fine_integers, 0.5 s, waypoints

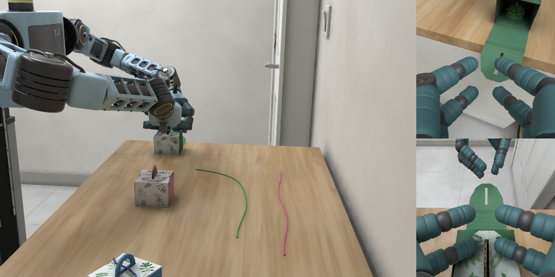R 429 49 918, -3 86 -50, 100 4 0, 16, tips 18 -16 109, 19 16 109, -19 16 109, -19 -16 109. L 429 184 881, 30 -81 -50, -94 -35 0, 16, tips 19 17 131, 19 -16 131, -19 -16 131, -19 16 131. Base. Camera 679 -1194 1237, -11 96 -27, 99 12 1
42850,4901,91847,-15494,-16144,-8929,1581,1850,-1607,10927,1857,1594,10867,-1857,1596,10878,-1857,-1593,10866,42930,18380,88068,19004,-13233,10998,1616,1894,1666,13057,1857,-1570,13091,-1857,-1592,13116,-1857,1604,13065,0,0,0

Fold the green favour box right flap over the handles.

43166,1508,93016,-15476,-16095,-8899,3508,1850,-2607,11027,1857,2594,10967,-1857,2887,11020,-1857,-2927,11010,42734,18593,88089,19022,-13167,10900,1592,1899,1646,13051,1857,-1621,13020,-1857,-1582,13121,-1857,1615,13060,-5,15,-1
